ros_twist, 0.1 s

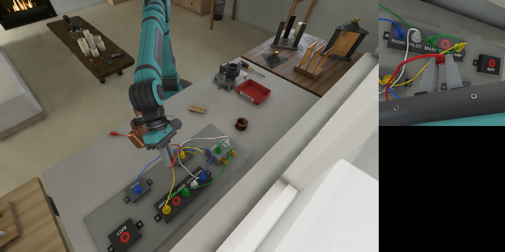R 702 -577 982, 54 -21 -82, 25 -88 40, 13. Camera 952 -745 1533, -43 45 -78, 74 67 -1

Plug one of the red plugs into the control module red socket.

twist: {linear: {x: 0.060, y: -0.078, z: -0.162}, angular: {x: 0.84, y: -0.25, z: -0.98}}
gripper: {position: 0.000}
